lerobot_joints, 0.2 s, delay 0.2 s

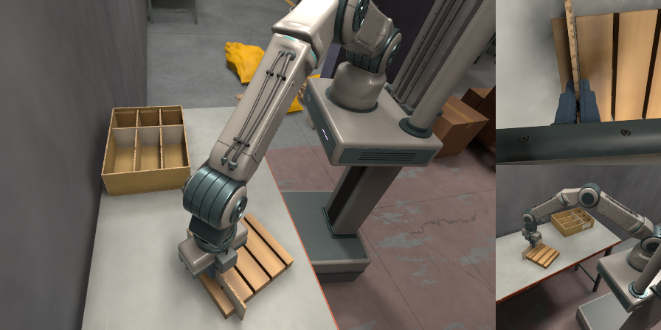R joints -44 62 9 66 -9 53 110, 490 492 56, -1 0 -100, -83 -56 0, 3. Torso joints 566. Base. Camera 500 728 576, -14 -70 -70, -99 9 11
{"j1.pos": -44.3, "j2.pos": 62.2, "j3.pos": 8.6, "j4.pos": 65.5, "j5.pos": -9.1, "j6.pos": 53.1, "j7.pos": 109.6, "grip.pos": 3, "t1.pos": 565.6, "forward.pos": 0.0, "left.pos": 0.0, "turn_left.pos": 0.0}

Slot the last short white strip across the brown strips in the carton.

{"j1.pos": -43.9, "j2.pos": 55.7, "j3.pos": 8.8, "j4.pos": 65.7, "j5.pos": -8.0, "j6.pos": 59.3, "j7.pos": 108.8, "grip.pos": 0, "t1.pos": 565.6, "forward.pos": 0.0, "left.pos": 0.0, "turn_left.pos": 0.0}
